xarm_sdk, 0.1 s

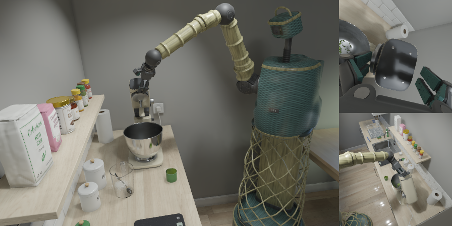R 674 -654 483, -16 -66 -73, -55 -55 63, 112. Camera 1692 383 865, -72 -58 -37, -61 79 -5
arm.set_servo_cartesian([673.7, -653.8, 482.9, 139.3, -15.8, -31.5])
arm.set_gripper_position(847)

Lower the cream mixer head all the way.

arm.set_servo_cartesian([674.2, -653.1, 483.4, 139.4, -15.8, -31.5])
arm.set_gripper_position(544)
